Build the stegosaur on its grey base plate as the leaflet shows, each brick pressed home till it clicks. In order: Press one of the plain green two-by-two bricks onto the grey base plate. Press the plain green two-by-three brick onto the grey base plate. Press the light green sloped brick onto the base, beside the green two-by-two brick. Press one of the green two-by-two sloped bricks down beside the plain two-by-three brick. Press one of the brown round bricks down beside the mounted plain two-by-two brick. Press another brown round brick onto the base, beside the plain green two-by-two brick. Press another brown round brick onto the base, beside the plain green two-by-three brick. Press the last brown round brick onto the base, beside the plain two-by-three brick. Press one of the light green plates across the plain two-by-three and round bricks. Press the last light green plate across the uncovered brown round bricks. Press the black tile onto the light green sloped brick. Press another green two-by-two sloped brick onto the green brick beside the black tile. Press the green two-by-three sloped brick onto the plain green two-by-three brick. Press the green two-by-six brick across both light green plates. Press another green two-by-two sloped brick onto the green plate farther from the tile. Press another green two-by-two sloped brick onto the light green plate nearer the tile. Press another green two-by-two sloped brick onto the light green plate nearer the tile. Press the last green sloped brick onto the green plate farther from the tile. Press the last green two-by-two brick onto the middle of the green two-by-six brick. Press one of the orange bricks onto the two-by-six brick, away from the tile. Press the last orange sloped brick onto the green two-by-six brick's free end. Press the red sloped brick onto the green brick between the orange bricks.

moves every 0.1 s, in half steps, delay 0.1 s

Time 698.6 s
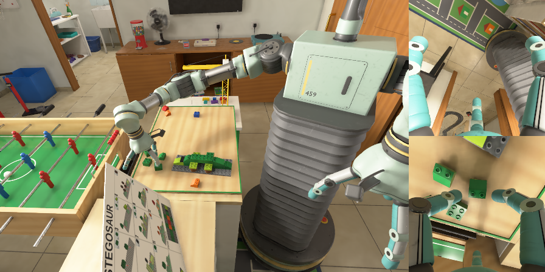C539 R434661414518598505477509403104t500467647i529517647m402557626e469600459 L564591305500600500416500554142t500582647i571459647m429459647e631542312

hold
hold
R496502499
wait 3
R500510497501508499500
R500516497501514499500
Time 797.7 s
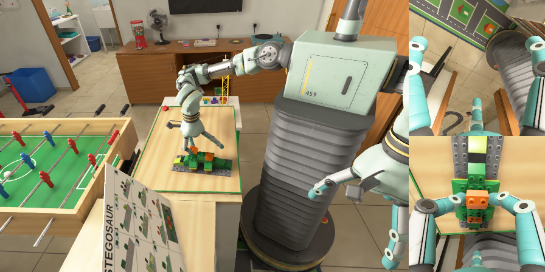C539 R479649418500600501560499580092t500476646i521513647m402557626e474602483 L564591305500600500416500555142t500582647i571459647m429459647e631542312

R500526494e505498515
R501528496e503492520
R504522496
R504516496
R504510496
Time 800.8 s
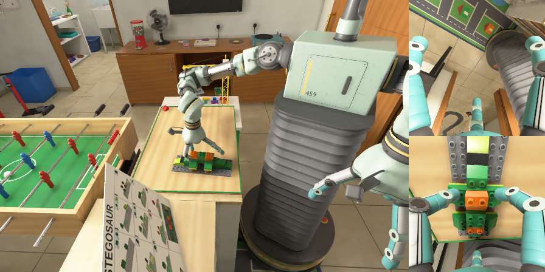C539 R480656417499600502560499580108t500464647i532518647m402557626e475604483 L564591305500600500416500555142t500582647i571459647m429459647e631542312

hold
R500490494i499500500
R500478494
R498468496
R497466497499500499500
R493472496496500499500
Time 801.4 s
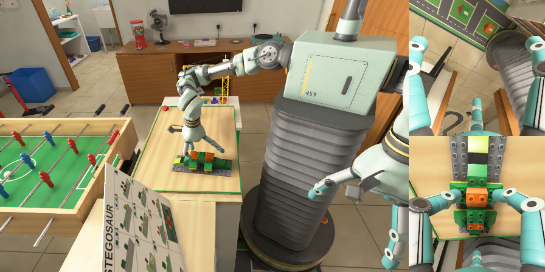C539 R480652417499600502560499580105t500466647i530517647m402557626e474601483 L564591305500600500416500555142t500582647i571459647m429459647e631542312

R490482496
R491492497
hold
hold
R500502494
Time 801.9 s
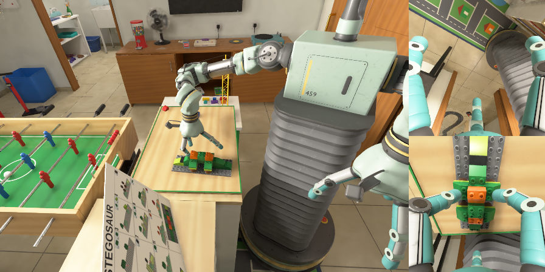C539 R478649417500600500560500580105t500466647i530517647m402557626e474599484 L564591305500600500416500555142t500582647i571459647m429459647e631542312

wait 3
Rt500510500i492495500
Rt500509503i493496502
Rt500509503i493496502
Rt500512500i493496501
Rt500516497i492496501
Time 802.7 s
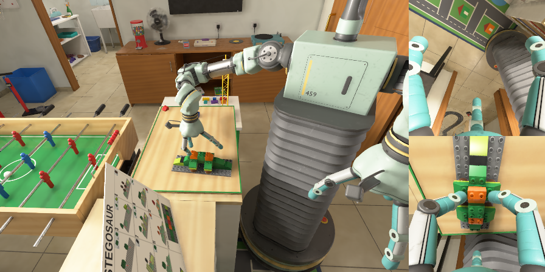C539 R478649417500600500560500580094t500475650i524513648m402557626e474600484 L564591305500600500416500555142t500582647i571459647m429459647e631542312

Rt500513497i491495500
Ri490495499
Ri490494497
Rt500501500i493496498
hold
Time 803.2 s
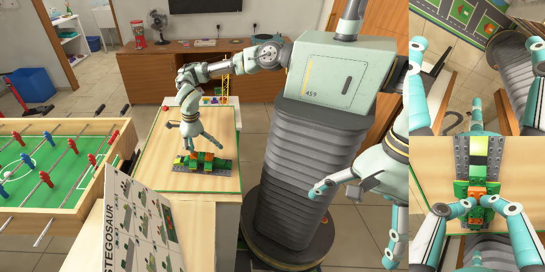C539 R478649417500600500560500580073t500491647i510506648m402557626e474600484 L564591305500600500416500555142t500582647i571459647m429459647e631542312

hold
R498508496
R498514496499500499500
R500520494
R501524496
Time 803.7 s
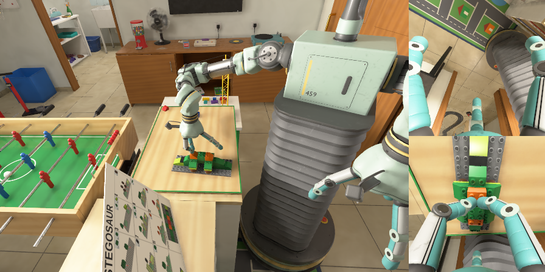C539 R478650417500600500560500580071t500492647i507504647m402557626e474600484 L564591305500600500416500555142t500582647i571459647m429459647e631542312

R504530498
R507538498501500499500
R507534501i501500500
R507532501t500498502i503499501
Rt500496503i504498501
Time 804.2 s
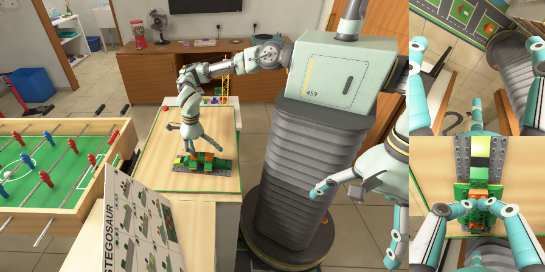C539 R478652417499600498561502580068t500494645i506505646m402557626e475601485 L565591305500600500416500554142t500582647i571459647m429459647e631542312

R510532501504500496500t500495504i506497502
Rt500495505i507496503
R510530501
R507526501
R504522498
R501514499
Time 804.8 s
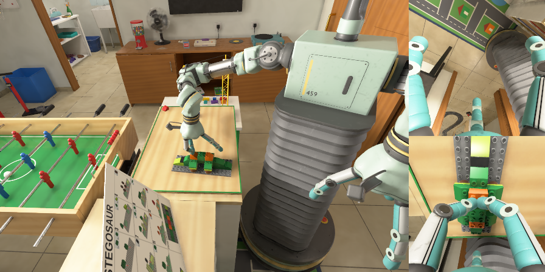C539 R478651417498600498561503579069t500493647i507503647m402557626e475601485 L564591305500600500416500555142t500582647i571459647m429459647e631542312

R500502497
R500492497
R498484496t500499497i498502498
R498484496t500498497i496502498
Rt500502497
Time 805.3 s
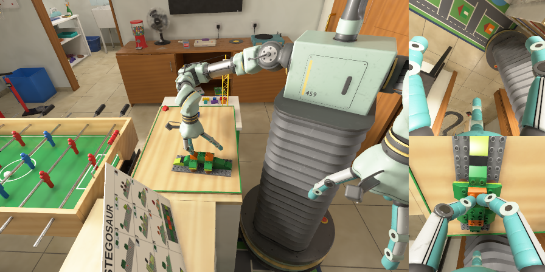C539 R478650417500600500561500579073t500490648i510502648m402557626e474600484 L564591305500600500416500555142t500582647i571459647m429459647e631542312

R501496496t500501500
hold
hold
hold
hold
Rt500490500i507504500
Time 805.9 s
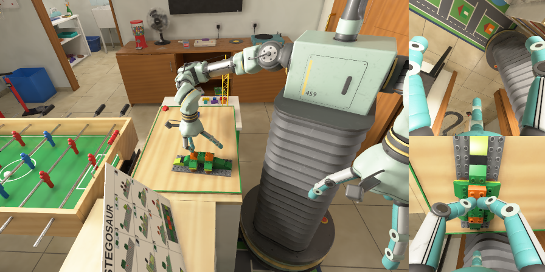C539 R478648417500600500561500580071t500491646i507504647m402557626e474599484 L564591305500600500416500555142t500582647i571459647m429459647e631542312

Rt500490498
Rt500489499i507504499
Rt500485501i507504499
Rt500485502i508505500
Ri510506501
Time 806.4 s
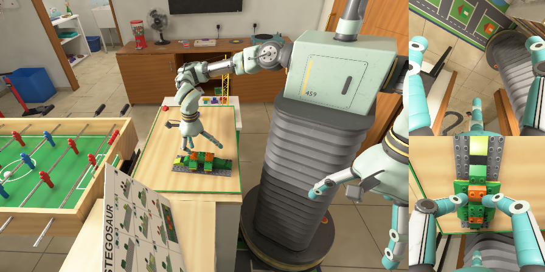C539 R478648417500600500561500580089t500474646i516509645m402557626e474599484 L564591305500600500416500555142t500582647i571459647m429459647e631542312

Ri511506501
Ri509505501
hold
hold
R489504517500512500500
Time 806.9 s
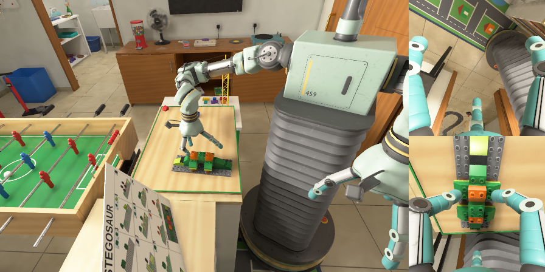C539 R478648417500600500561500580104t500467647i529517647m402557626e474599484 L564591305500600500416500555142t500582647i571459647m429459647e631542312

R480506539500524500500
R469508559500534500500e515424583
R465508566500538500500e512380583
R462510569500540500500e508326568 Le514494500
R464510570500542500500e508292544
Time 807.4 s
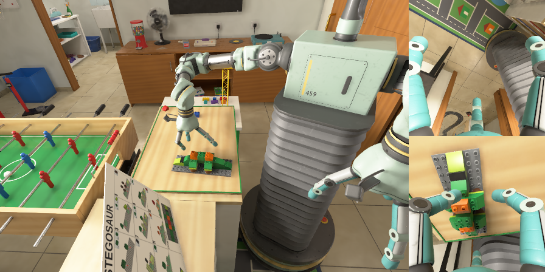C539 R472650430500600499577500564104t500466647i529517647m402557626e476584497 L564591305500600500416500555142t500582647i571459647m429459647e631542311

R465510575500544500500e515294522
R461510587501550501500e526316519
R452512609503558500500
R443512625500566500500
R439514635500572500500
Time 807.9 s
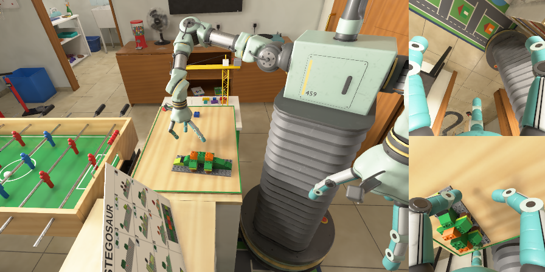C539 R465652448500600500594500535104t500466647i529517647m402557626e478556501 L564591305500600500416500554142t500582647i571459647m429459647e631542311

R439514638499574501500
R439514638501574501500
R437514636501572501500
R437516636501572501500
R439516638501572501500
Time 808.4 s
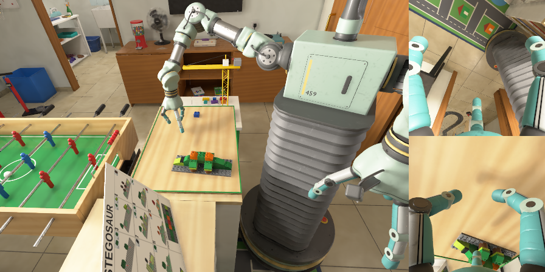C539 R451655482500600499597500476104t500466647i529517647m402557626e486545508 L564591305500600500416500555142t500582647i571459647m429459647e631542311

R439516638501572501500
R439516638503572500500
R440516636503570500500
R442514632503570500500
R444512626501566501500
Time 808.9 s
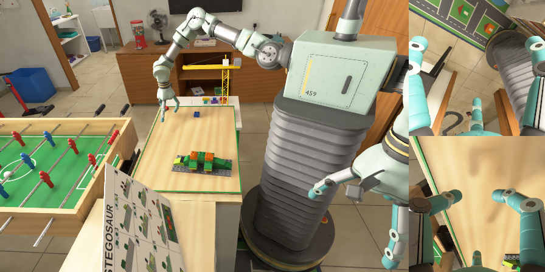C539 R439658509500600500574500433104t500466647i529517647m402557626e487549511 L564591305500600500416500555142t500582647i571459647m429459647e631542311

R450512615501560501500
R459510593501550501500
R467506570501540501500
R473504555501532501500
R479502540501524501500
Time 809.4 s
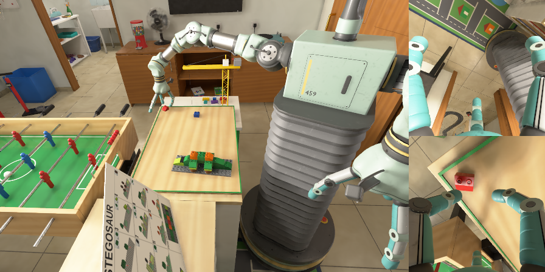C539 R430660531500600500542500409104t500466647i529517647m402557626e484562511 L564591305500600500416500555142t500582647i571459647m429459647e631542311

R487502523
R493500507500506500500
hold
hold
hold
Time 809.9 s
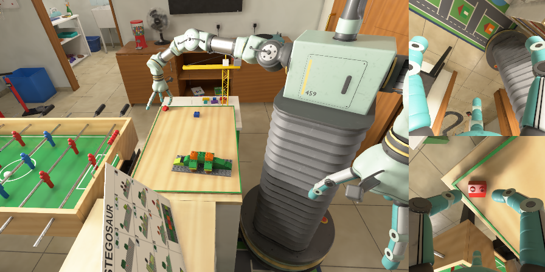C539 R427660536500600500535500406104t500466647i529517647m402557626e482568509 L564591305500600500416500555142t500582647i571459647m429459647e631542311

hold
hold
hold
R501498493
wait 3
R503508494
R501520493
R501534493
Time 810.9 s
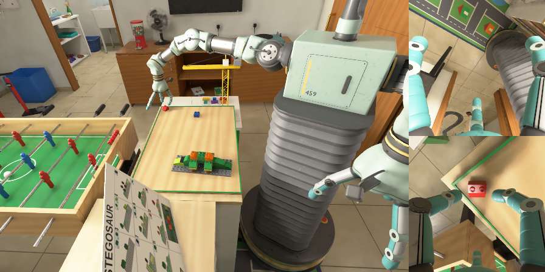C539 R427661536500600500535500406104t500466647i529517647m402557626e482568509 L564591305500600500416500555142t500582647i571459647m429459647e631542311

R501538493
R501534493
R501524493
R501514493
hold
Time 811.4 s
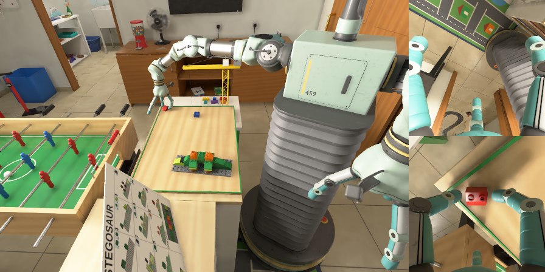C539 R427668536500600500535500406104t500466647i529517647m402557626e481574507 L564591305500600500416500555142t500582647i571459647m429459647e631542311

hold
hold
Rt500509500i492495500
hold
hold
hold
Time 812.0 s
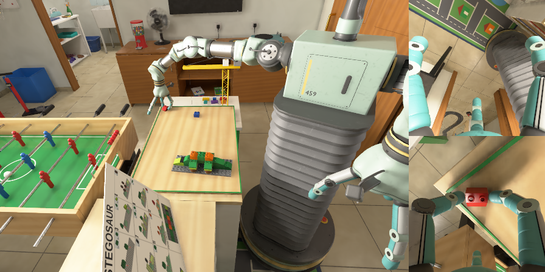C539 R427668536500600500535500406096t500473647i524514647m402557626e481574507 L564591305500600500416500555142t500582647i571459647m429459647e631542311

Rt500503498i497498499
Rt500506497i495497498
Rt500507496i494496497
Ri494494497
Rt500505498i494492496
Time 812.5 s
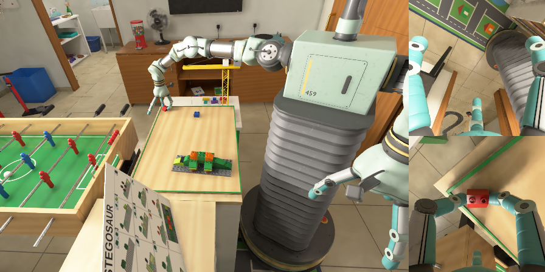C539 R427668536500600500535500406092t500477645i521515647m402557626e481574507 L564591305500600500416500555142t500582647i571459647m429459647e631542311

Rt500504500i495490496
hold
hold
R501488493
R501476493
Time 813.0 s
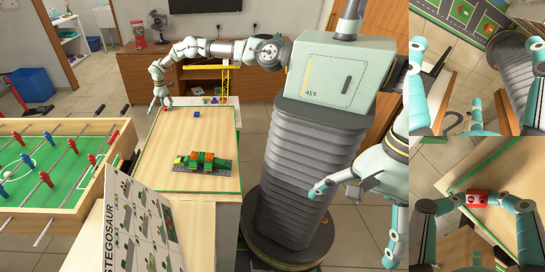C539 R427668536500600500535500406092t500475647i521512646m402557626e481574507 L564591305500600500416500555142t500582647i571459647m429459647e631542311

R500462494
R501454496
R503458494
R503466494
R501480493
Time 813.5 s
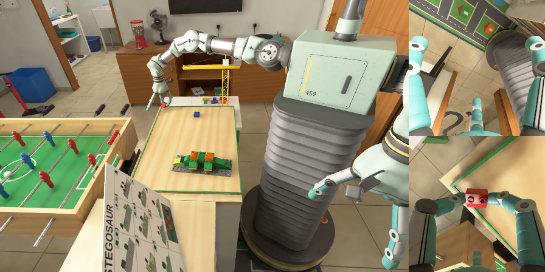C539 R427661536500600500535500406092t500475647i521512646m402557626e482567509 L564591305500600500416500555142t500582647i571459647m429459647e631542311

hold
hold
hold
R512496476501490499500e519478521
R524494451501478499500e528454526
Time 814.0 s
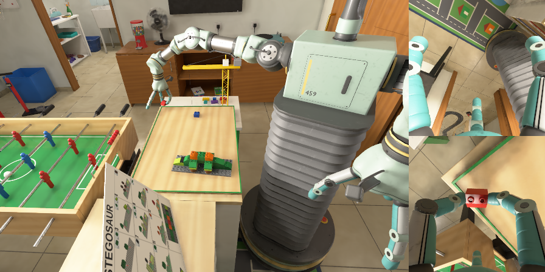C539 R427659536500600500535500406092t500475647i521512646m402557626e483566510 L564591305500600500416500555142t500582647i571459647m429459647e631542311

R536488424500466500500e532432527
R545486405500456500500
R555482387500446500500
R561480371500438500500
R567480362499434499500
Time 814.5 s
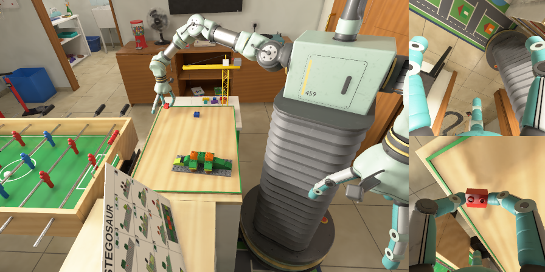C539 R436656519500600501561501420092t500475647i521512646m402557626e488550512 L564591305500600500416500554142t500582647i571459647m429459647e631542311

R568480358499432499500
R568480358499432499500e514448491
R568480358499432499500e510454487
R568482358499432499500e504464484
R570482359499430499500e498472479
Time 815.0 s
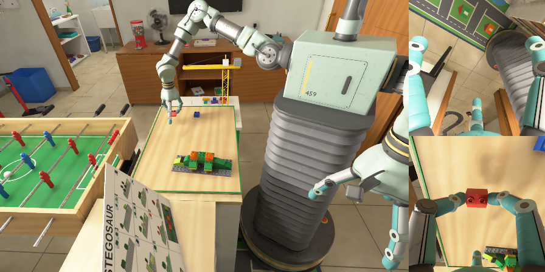C539 R449652492500600501589500455092t500475647i521512646m402557626e489541509 L564591305500600500416500554142t500582647i571459647m429459647e631542311

R571482358499430499500e494480478
R570482359499432499500e487490474
R570482359499432499500e481502474
R568482358499432499500
R568482358500432500500
